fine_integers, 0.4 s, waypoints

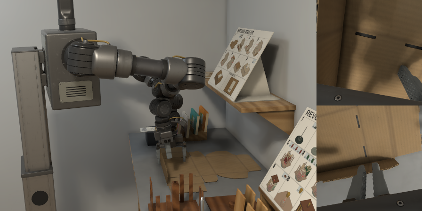R 417 -89 112, 15 -2 -99, -20 -98 -1, 13. L 491 88 13, 2 0 -100, 98 -20 2, 110. Base. Camera -111 -1597 711, 30 93 -23, 95 -31 -3
41689,-8921,11225,31075,-3133,2362,1267,49149,8828,1340,24244,19741,254,10950,0,0,0

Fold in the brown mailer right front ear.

35220,-8101,7528,31079,-3139,2194,0,49056,8959,329,24473,19908,-106,11000,5,1,0
